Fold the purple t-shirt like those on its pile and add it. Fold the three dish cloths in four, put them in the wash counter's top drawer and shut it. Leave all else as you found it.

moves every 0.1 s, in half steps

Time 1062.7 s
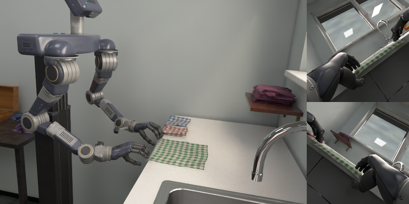C515 R495633518581558508557418506039t515520624i522574626m504574625r487574622l473576609e372602539 L509633571568557454453582533039t515480625i521426625m503426625r487426622l472424609e413601659

R526500494500500496500 L525500492498500496500
R521500492 L519500493
R514500493499500498500 L513498496
R505500497 L506500499
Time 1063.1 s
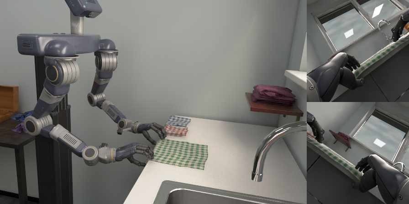C515 R499633516582556508556417506039t515520624i522574626m504574625r487574622l473576609e376605537 L513633570568556453454583532039t515480625i521426625m503426625r487426622l472424609e416604657

hold
hold
hold
R500498500t500503500i499494499m500496500r500496500l500495500 L500496500t500495500i500504500m501503501r500504500l500505500
Rt500504500i499493499m500495500r500495500l500494500 Li500505500m501504501r500505500l500506500
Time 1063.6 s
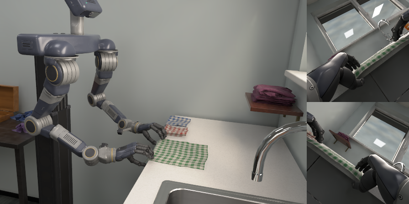C515 R499633517582556508556417506038t515520624i521572626m504573625r487573622l473575609e376606537 L513633570568556453454583532037t515479625i521427625m504427625r487427622l472425609e416604657

R498494501m500495500r500495500l500495500 L498496501t500495500i500505500m500505500r500505500l500505500
R498492501501500502500t500503500i500496500m500495500r500495500l500495500 L497494499500498500500t500495500i500505500m500506500r500505500l500505500
R498492501t500503500i500496500m500495500r500495500l500495500 L497492499t500495500i500505500m500506500r500505500l500505500
R497492499m500495500r500495500l500495500 L497492499501500502500t500495500i500505500m500505500r500505500l500505500
